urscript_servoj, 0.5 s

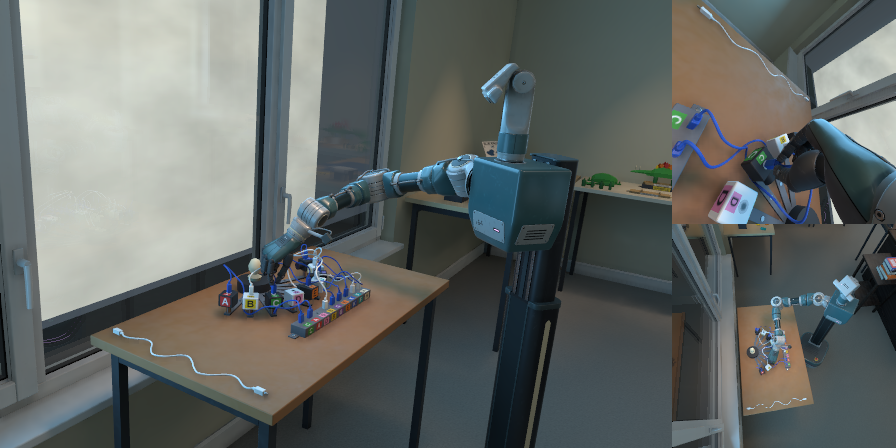R joints 56 62 -68 100 47 -54 24, 590 -285 107, 6 -21 -98, 95 30 0, 0, tips 15 37 124, 16 56 126, 7 43 74, -10 41 66, -21 40 59. Torso joints 732. Base. Camera 1035 1228 714, -37 -89 -26, -93 36 7
servoj([0.9766, 1.0802, -1.1854, 1.7417, 0.8259, -0.9373, 0.4150])
rq_move(255)
set_thumb([0.015, 0.037, 0.124])
set_index([0.016, 0.056, 0.126])
set_middle([0.007, 0.043, 0.074])
set_ring([-0.010, 0.041, 0.066])
set_little([-0.021, 0.040, 0.059])
set_torso([0.732])
set_base([0.000, 0.000, 0.0000])

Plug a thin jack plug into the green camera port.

servoj([0.9615, 1.0728, -1.1901, 1.7238, 0.8168, -0.9193, 0.4146])
set_thumb([0.016, 0.049, 0.120])
set_index([0.018, 0.042, 0.122])
set_middle([0.007, 0.043, 0.069])
set_ring([-0.010, 0.040, 0.060])
set_little([-0.020, 0.040, 0.055])
set_base([0.000, 0.000, 0.0007])
